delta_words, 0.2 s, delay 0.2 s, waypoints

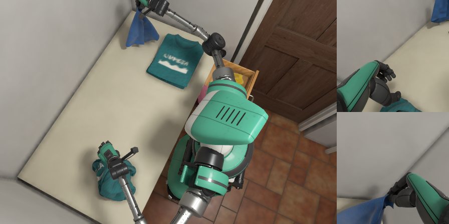R -140 1036 1007, -29 90 34, -54 -45 71, 0, tips 14 43 125, 21 52 126, 5 51 126, -13 47 122, -28 49 110. L -248 1182 249, -1 98 21, 71 16 -69, 38, tips 15 -20 124, 21 -73 125, 4 -73 125, -12 -74 122, -28 -76 109. Base. Camera 2187, 2 93 35, 100 -2 0

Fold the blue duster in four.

R left 19 up 77 near 54 tipaway 6 ccw 11 tipleft 5 open 1t506540478i498478489m500487493l500500500 L left 4 up 8 away 13 tipaway 7 ccw 2 tipright 7 close 1t500500500i500500500m500500500r500500500l500500500 B500500501
